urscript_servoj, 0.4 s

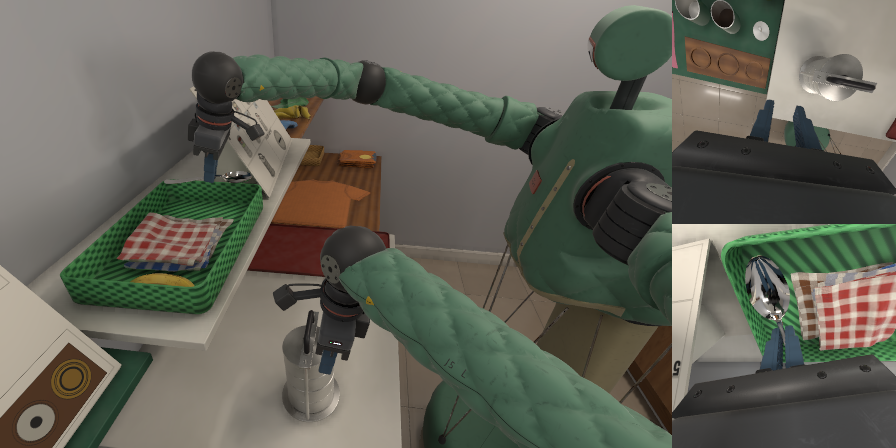R joints 103 5 -86 67 -96 95 53, 918 170 490, 27 -7 -96, -14 98 -11, 6. L joints 98 82 -92 124 87 -87 43, 621 469 326, 16 0 -99, 1 -100 0, 28. Torso joints 732. Base. Camera 574 843 827, 9 -84 -54, -99 -12 2
servoj([1.7929, 0.0803, -1.5071, 1.1718, -1.6747, 1.6573, 0.9240]) # right
rq_move(241) # right
servoj([1.7048, 1.4256, -1.6142, 2.1681, 1.5193, -1.5104, 0.7506]) # left
rq_move(189) # left
set_torso([0.732])
set_base([0.000, 0.000, 0.0000])

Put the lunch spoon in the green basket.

servoj([1.7793, 0.0738, -1.5167, 1.1346, -1.6907, 1.6352, 0.8949]) # right
rq_move(246) # right
servoj([1.7053, 1.4259, -1.6138, 2.1695, 1.5194, -1.5106, 0.7514]) # left
